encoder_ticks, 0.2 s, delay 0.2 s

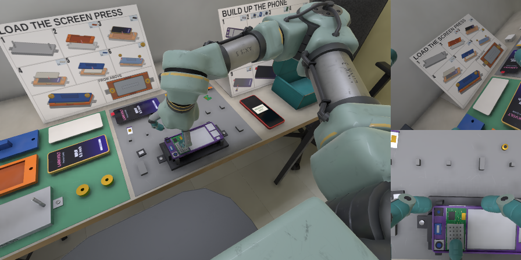R joints 99 40 -95 134 -138 105 1, 433 -146 879, 35 1 -94, -45 -88 -17, 67, tips 0 -40 143, 36 21 145, -36 21 145. L joints 22 83 -19 126 -75 11 -115, 503 277 1046, 75 -66 -6, -66 -75 -1, 142, tips 0 82 147, 71 -41 147, -71 -41 147. Torso joints 251. Base. Head -27 49. Camera 94 -34 1284, 58 -30 -76, -45 -89 0
3176,2501,964,3575,476,3241,2059,67,0,-40,143,36,21,145,-36,21,145,2296,2995,1826,3478,1200,2175,736,142,0,82,147,71,-41,147,-71,-41,147,251,0,0,2048,1741,2605

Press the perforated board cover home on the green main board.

3173,2502,962,3576,473,3240,2061,73,0,-44,146,39,22,147,-39,23,147,2295,2995,1826,3478,1200,2175,736,142,0,82,147,71,-41,147,-71,-41,147,251,0,0,2048,1741,2605
